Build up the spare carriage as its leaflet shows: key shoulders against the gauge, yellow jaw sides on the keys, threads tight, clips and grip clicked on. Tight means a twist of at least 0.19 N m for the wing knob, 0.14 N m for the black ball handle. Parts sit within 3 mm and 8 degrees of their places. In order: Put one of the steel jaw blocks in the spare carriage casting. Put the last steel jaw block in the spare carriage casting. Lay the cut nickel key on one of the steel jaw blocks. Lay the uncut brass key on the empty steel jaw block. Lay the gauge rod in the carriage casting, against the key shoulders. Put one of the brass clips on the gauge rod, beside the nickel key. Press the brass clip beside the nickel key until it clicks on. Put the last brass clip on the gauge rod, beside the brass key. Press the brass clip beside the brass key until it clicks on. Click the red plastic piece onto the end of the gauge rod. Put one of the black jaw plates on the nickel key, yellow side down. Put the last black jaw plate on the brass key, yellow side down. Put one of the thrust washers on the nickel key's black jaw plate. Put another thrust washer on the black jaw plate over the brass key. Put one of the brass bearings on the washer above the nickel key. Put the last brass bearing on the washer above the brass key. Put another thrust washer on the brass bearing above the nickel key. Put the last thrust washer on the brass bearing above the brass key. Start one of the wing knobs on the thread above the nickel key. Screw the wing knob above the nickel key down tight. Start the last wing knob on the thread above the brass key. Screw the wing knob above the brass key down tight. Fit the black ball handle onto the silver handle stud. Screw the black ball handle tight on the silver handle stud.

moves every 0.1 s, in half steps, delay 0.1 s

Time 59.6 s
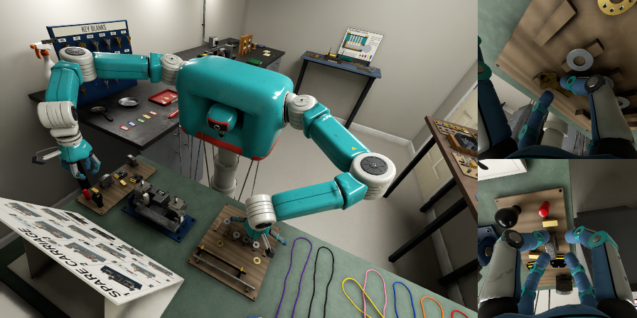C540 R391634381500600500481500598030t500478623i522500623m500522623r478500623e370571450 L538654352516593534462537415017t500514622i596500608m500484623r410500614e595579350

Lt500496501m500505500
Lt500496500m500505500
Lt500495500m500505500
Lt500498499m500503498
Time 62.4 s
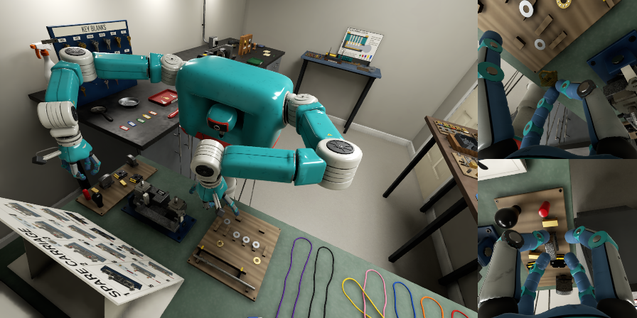C540 R391634381500600500481500598030t500478623i522500623m500522623r478500623e370571450 L500629358510597521460523411000t500506623i580500620m500494622r421500620e563567345

L386458522487500508500
L386458522487500508500
L384460522487502508500
L384460522487502506500
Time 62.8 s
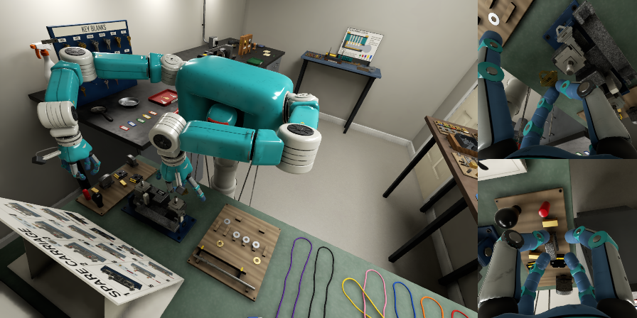C540 R391634381500600500481500598030t500478623i522500623m500522623r478500623e370571450 L474621362506599511458513410000t500506623i580500620m500494622r421500620e540563351

L388466521487500506500
L413502515491500505500
L445538510493500505500
L474550504
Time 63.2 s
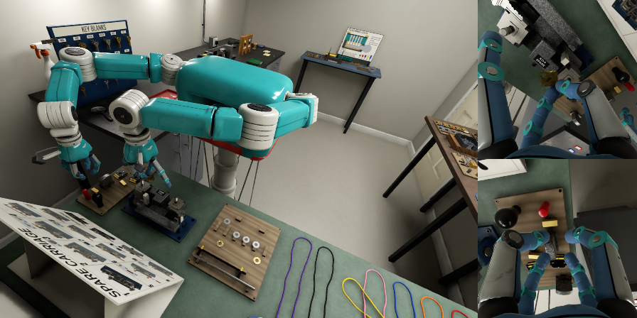C540 R391634382500600500481500598030t500478623i522500623m500522623r478500623e370571450 L447615366502600502457502410000t500506622i580500620m500494622r421500620e519561364

L492540501
L500522500
hold
L502498502
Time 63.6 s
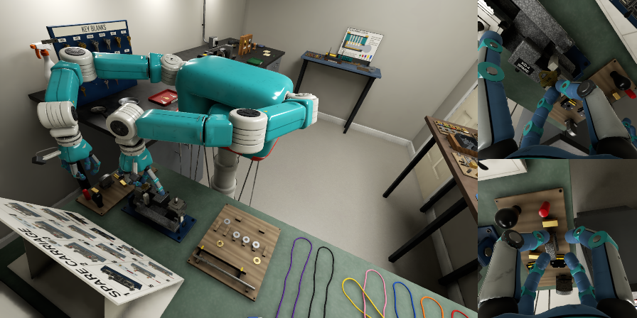C540 R391634381500600500481500598030t500478623i522500623m500522623r478500623e370571450 L444624366500600500457500410000t500506622i580500620m500494622r421500620e515565366

hold
L502500502
L502512502501500504500
L502524500501500506500
